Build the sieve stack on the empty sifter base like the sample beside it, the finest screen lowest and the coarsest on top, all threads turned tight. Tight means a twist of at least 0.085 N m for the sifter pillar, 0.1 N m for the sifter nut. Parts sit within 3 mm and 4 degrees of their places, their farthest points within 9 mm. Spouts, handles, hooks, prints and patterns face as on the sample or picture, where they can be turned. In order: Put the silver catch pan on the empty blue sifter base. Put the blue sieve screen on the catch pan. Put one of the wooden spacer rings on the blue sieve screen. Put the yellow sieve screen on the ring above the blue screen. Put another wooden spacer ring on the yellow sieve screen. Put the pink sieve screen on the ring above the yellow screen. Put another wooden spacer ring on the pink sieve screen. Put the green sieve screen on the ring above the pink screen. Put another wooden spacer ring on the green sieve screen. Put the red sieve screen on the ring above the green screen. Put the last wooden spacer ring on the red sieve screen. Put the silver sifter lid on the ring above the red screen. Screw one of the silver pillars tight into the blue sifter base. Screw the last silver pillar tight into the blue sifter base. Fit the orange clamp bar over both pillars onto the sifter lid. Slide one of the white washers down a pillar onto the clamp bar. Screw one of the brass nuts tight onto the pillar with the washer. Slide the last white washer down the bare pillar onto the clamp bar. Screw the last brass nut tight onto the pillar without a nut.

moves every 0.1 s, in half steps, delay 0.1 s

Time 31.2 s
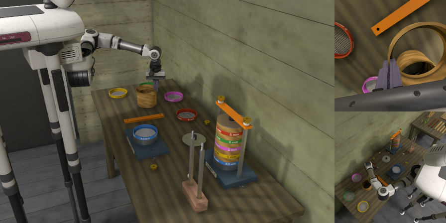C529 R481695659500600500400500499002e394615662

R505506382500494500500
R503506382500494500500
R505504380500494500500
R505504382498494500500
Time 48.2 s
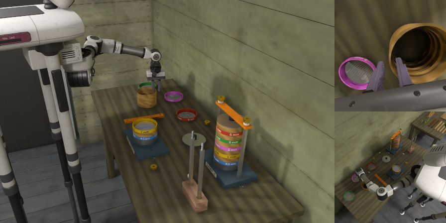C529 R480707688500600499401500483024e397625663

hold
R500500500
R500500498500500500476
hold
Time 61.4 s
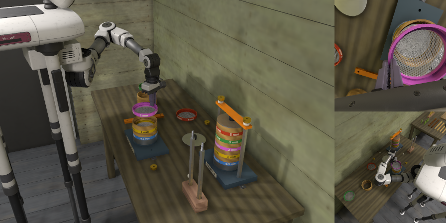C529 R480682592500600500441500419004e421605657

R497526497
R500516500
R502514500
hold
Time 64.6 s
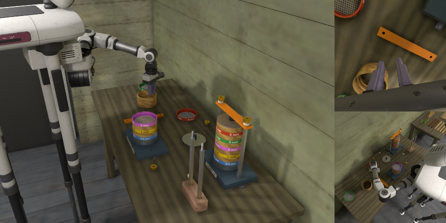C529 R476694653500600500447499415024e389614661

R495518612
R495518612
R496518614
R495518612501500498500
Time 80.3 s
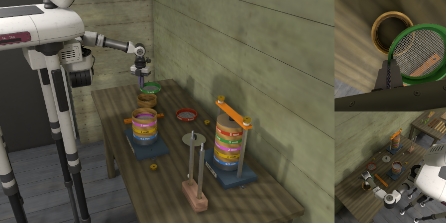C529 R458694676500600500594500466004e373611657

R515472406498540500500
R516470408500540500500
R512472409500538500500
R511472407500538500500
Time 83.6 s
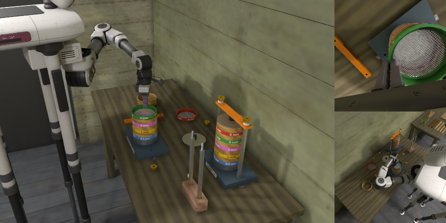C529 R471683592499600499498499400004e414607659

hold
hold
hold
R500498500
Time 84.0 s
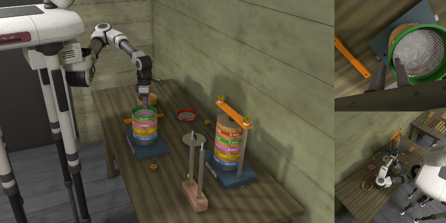C529 R471683592499600499499499400020e414607659

R500484500
R499470506
R498464527500502500500
R499470556500502500504
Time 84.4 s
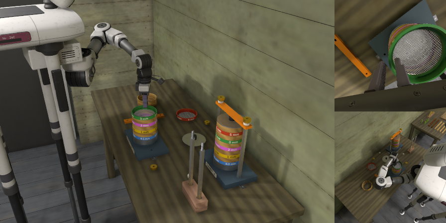C529 R471680592499600499499499400020e413606659

R497492585500502500500
R497518603500504500500
R497532612
R497536612502504500500
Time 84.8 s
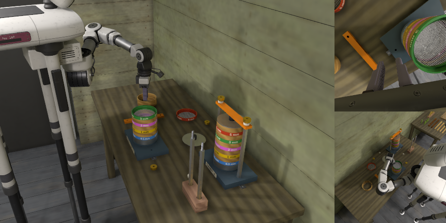C529 R471678607500600499497499400024e399607660

R495534612502504500500
R496534614502504500500
R498534613500504500500
R497534612500504500500e465534500
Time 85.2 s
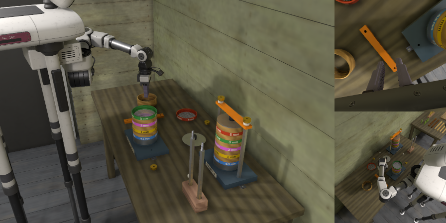C529 R470685630500600499494499400024e386613661

R497534612502504500500
R497534612502504500500
R498534613502504500500
R498534613500504500500
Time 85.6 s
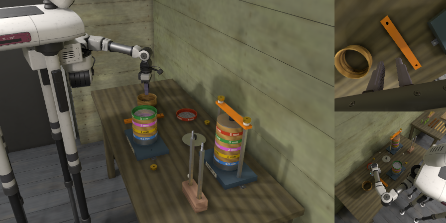C529 R469693652500600499491499400024e381619661

R497534612500504500500
R497534612501504498500
R497532612501504498500
R499532611502504500500
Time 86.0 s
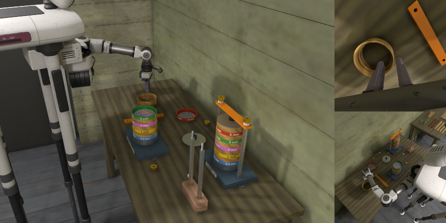C529 R468700675500600499488499401024e381625661

R500534607502504500500
R500534597
R499534566
R499532533502502500500
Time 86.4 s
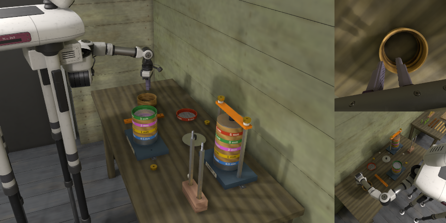C529 R467707696500600499486499401024e385630663

R502522510
hold
R502500500
R500500500
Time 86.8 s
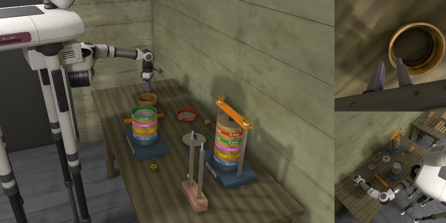C529 R467711701500600500485500401024e388633663

hold
R500506500
R500516500
R500528500
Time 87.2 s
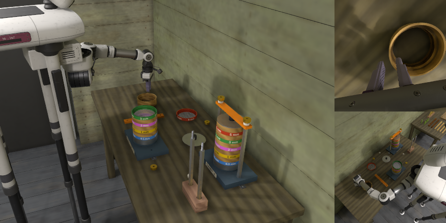C529 R467712701500600500485500401024e387633663

R500534500
R501536498
R502532500
R500522500
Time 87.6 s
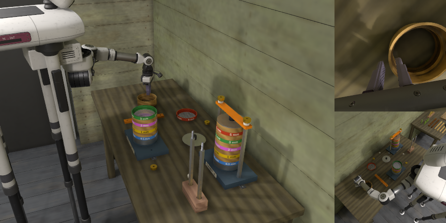C529 R467719701500600500485500401024e388636663

hold
hold
R500500500
R500500500500500500476
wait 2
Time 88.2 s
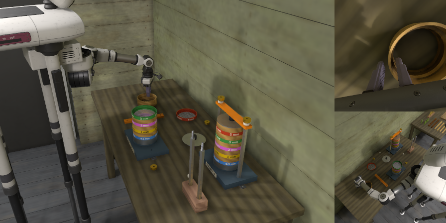C529 R467721701500600500485500401024e389638663

hold
hold
hold
R500492500
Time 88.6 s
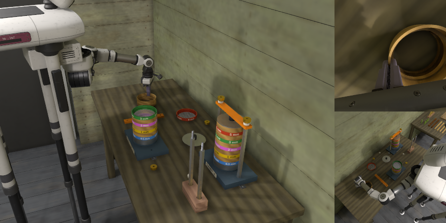C529 R467721701500600500485500401003e389638663

R500478500
R501456494
R501438479
R502430454
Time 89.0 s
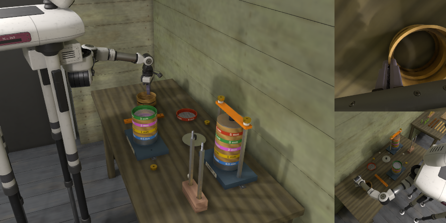C529 R467717700500600500485500401003e388635663

R503438423
R504444403498500500500e472468494
R504450394
R504450394
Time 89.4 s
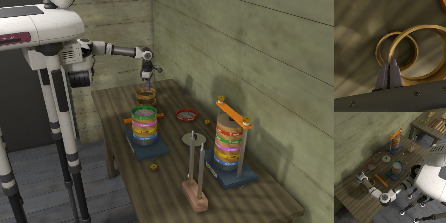C529 R468704687500600500485501401003e383627662

R504450394
R504450394
R504450394
R504450394
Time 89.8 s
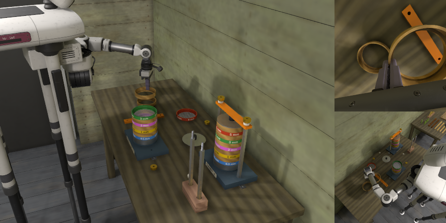C529 R469693666500600500485500401003e380620661

R504450394
R504450394
R506450394
R504450394499500502500
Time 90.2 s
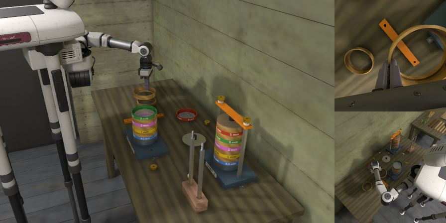C529 R470683645501600500485500401003e381613660

R504452394e539470499
R505450396e545470498
R505450396
R504450394
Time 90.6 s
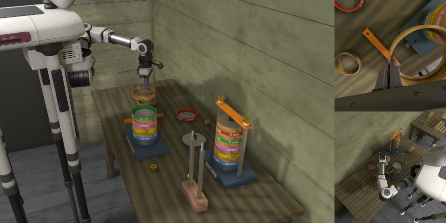C529 R471673624500600500485500401003e389607659

R504452394e562468492
R505468396e574500501
R506498402e581514504
R505528423
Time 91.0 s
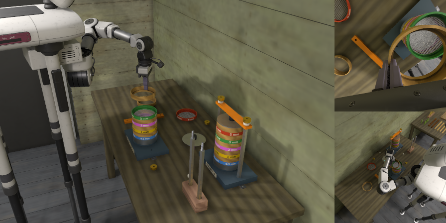C529 R472664603500600500485500401003e401601658

R502548456
R502548483498500499500
R501536496
R500520500
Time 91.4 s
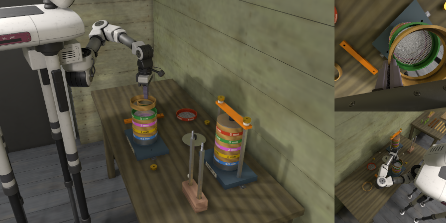C529 R473671592499600499485499401003e412604658

R500514500
R500510500
R500506500
hold
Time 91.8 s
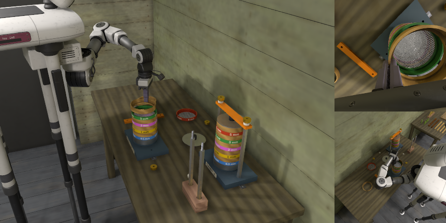C529 R473675592500600499485499401003e413605659

hold
hold
R504506499
R505512497
R505514497
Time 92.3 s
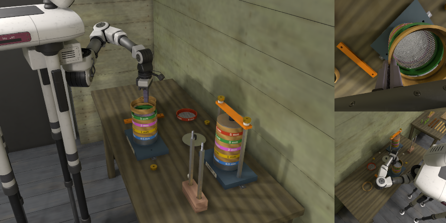C529 R473675592500600499485499401003e413605659

R502512500
R500512500
R500512500500500500518
hold
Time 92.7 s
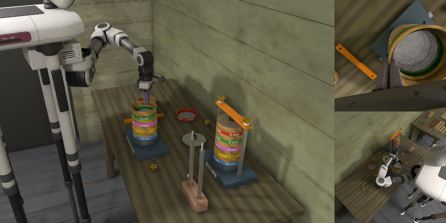C529 R474678592500600499485499401003e414606659

hold
hold
R500498500
R500484500
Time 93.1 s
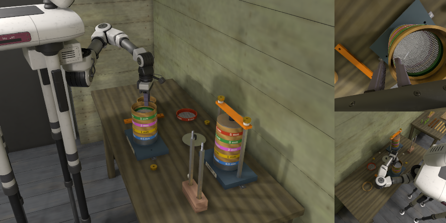C529 R474679591500600499485499401021e415607659

R503470503
R512460516
R524466531500500500503
R543496554
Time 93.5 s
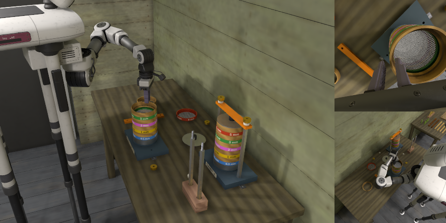C529 R475674593500600499485499401021e413605658

R558530571
R566550581
R569554583
R567554583
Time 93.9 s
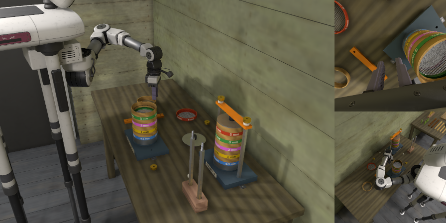C529 R485678605500600498485498401024e413609660

R567554583
R569554583
R569554583
R568554581
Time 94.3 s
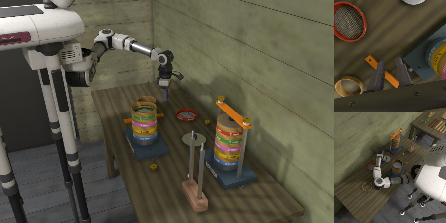C529 R498688622499600498485498401024e417616661

R566554581
R568554581501500498500
R569554583
R569554583
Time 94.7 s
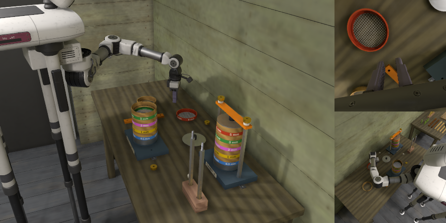C529 R511699639499600499485498401024e425624660

R568554581
R565554577
R559552568
R541548546
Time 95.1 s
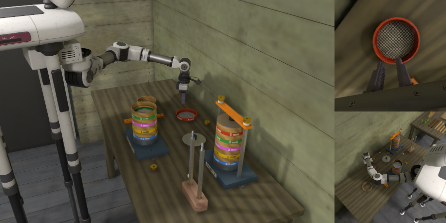C529 R524710655499600499485499401024e436632656

R522540524
R508524508
hold
hold
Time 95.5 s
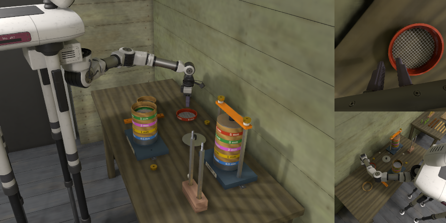C529 R529718662500600499485499401024e442638653

hold
R500510500
R500520500
R500530500
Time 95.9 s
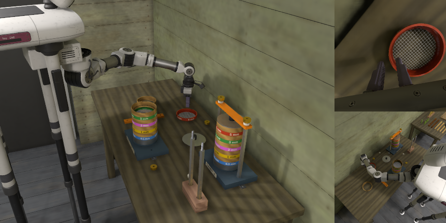C529 R529719662500600499485499401024e442638653

R500532500
R500530500
R500524500
R500514500
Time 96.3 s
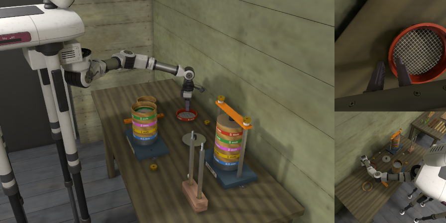C529 R529725662500600499485499401024e443641652

hold
hold
R500500500500500500476
hold
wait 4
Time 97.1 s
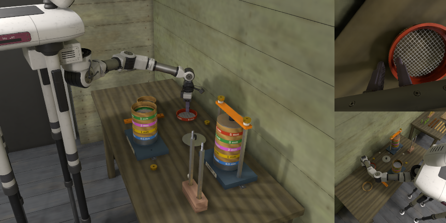C529 R529727662500600499485499401024e443642652

hold
hold
R500498500
R500484500
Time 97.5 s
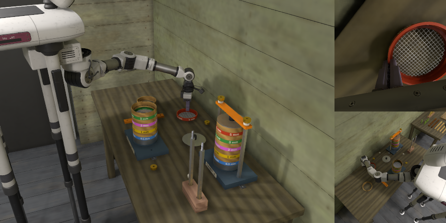C529 R529727662500600499485499401002e443642652

R500462500
R500430500
R498404499
R494388491
